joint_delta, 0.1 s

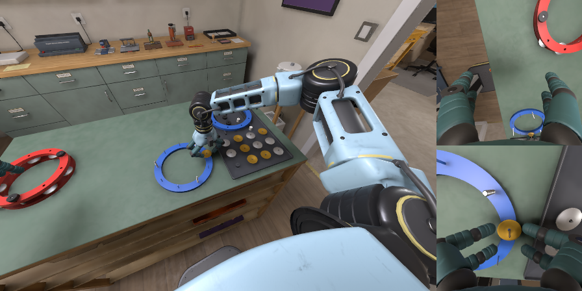R joints 105 39 -115 101 -82 73 -34, 476 -155 25, 0 0 -100, 5 -100 0, 35, tips 19 -26 110, 19 25 110, -19 25 110, -19 -26 110. L joints 125 70 -107 104 -75 102 22, 437 343 199, 0 0 -100, 98 -21 0, 112, tips 19 66 131, 19 -66 131, -19 -66 131, -19 66 131. Torso joints 679. Base. Head -26 49. Camera 124 -34 496, 59 -29 -76, -44 -90 0

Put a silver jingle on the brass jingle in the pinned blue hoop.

R545551498539520529497501t500500500i500500500m500501500r500499500 L500500500501500500501500 B500500500
